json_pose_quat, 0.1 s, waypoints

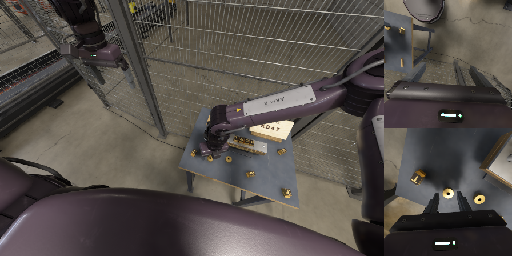R 377 -27 39, -1 0 -100, 42 -91 0, 44. L 461 356 336, 0 0 -100, 0 100 0, 110. Base. Camera 126 16 622, 56 11 -82, 19 -98 0
{"right": {"position": [0.377, -0.027, 0.039], "rotation": [0.001, -0.977, -0.214, 0.003], "gripper": 0.044}, "left": {"position": [0.461, 0.356, 0.336], "rotation": [0.001, 0.000, -1.000, 0.001], "gripper": 0.110}, "base": [0.000, 0.000, 0.000]}

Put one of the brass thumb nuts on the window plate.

{"right": {"position": [0.377, -0.027, 0.036]}, "left": {"position": [0.462, 0.356, 0.336], "rotation": [0.000, 0.000, -1.000, 0.000]}}
